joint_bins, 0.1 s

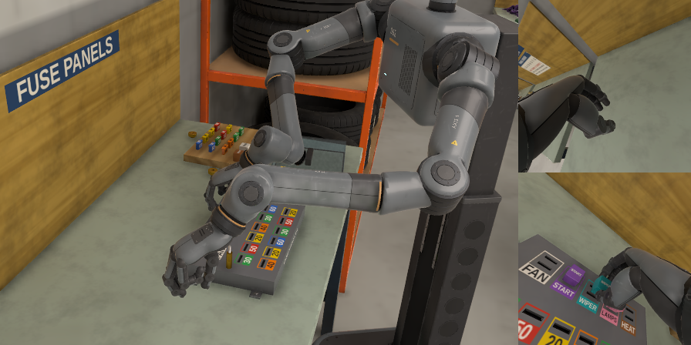R joints 69 20 -98 87 36 -81 124, 558 47 88, 1 1 -100, 90 -43 0, 23, tips 16 28 123, 25 68 124, 6 68 124, -14 42 56. L joints 27 52 -23 81 40 -58 29, 667 437 168, -1 1 -100, -98 -17 1, 30, tips 17 -24 124, 26 -70 125, 6 -70 124, -13 -40 67. Torso joints 802. Base. Camera 739 1327 872, -18 -87 -46, -98 18 5

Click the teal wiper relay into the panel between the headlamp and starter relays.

127 125 126 124 126 129 129 23 128 128 128 128 128 128 128 128 128 128 128 128 128 128 128 128 128 128 128 81 128 128 128 128 128 128 128 128 128 128 128 128 128 128 128 128
